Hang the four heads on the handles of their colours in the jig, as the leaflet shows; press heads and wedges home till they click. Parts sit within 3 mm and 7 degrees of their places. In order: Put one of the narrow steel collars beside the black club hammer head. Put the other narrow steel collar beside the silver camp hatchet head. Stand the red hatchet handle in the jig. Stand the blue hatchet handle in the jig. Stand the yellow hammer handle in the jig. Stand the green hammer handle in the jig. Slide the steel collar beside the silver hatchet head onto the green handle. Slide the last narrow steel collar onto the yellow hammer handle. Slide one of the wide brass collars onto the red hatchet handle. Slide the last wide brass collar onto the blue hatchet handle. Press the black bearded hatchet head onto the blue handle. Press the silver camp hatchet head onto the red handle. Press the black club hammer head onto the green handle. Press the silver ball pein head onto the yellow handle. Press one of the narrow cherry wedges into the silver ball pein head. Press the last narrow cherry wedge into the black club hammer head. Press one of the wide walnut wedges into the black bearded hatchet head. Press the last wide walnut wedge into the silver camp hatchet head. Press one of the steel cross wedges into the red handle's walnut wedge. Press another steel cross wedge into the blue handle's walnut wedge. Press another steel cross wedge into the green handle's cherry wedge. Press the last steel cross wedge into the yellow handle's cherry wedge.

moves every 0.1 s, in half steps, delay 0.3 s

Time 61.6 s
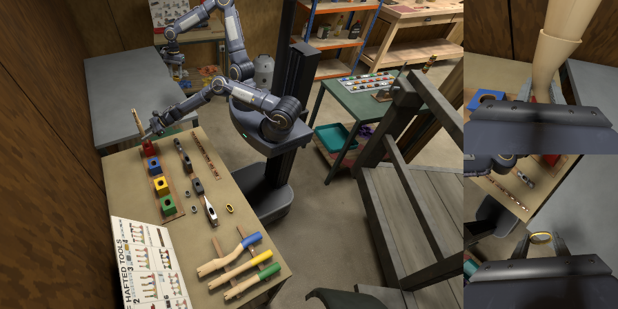C547 R414667555495599484405500532047e487576576 L370712479417540462455489588034e484645496

L502498500
hold
hold
hold
hold
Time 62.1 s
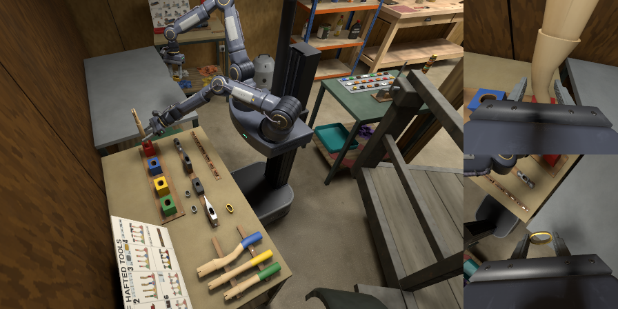C547 R414667555495599484405500532047e487576576 L370712479417541462455490589056e484645496

L519490505
L535482512
L552472520
L567472511502498498500
L576474479507492491500
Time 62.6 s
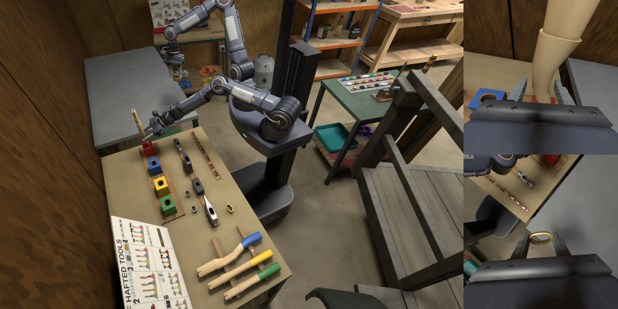C547 R413667555495599484405500532047e487576576 L372711480417541462455490589056e487642500

L577484440509488484500
L571494415511486482500
L566500401513484480500
L562502400512484478500
L562500398512484478500
